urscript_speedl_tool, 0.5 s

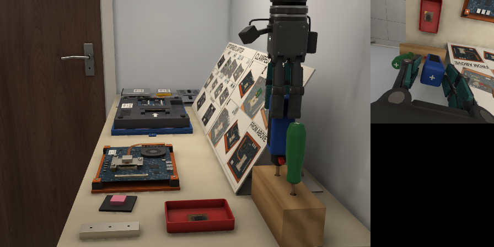R 176 155 706, 0 100 1, 6 -1 100, 59. Base. Camera 365, 0 26 97, 100 0 0

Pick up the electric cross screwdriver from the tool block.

speedl(in_tool([0.001, 0.000, 0.044, 0.00, 0.00, 0.00]), a=5)
rq_move(128)
set_base([0.000, 0.000, 0.000])
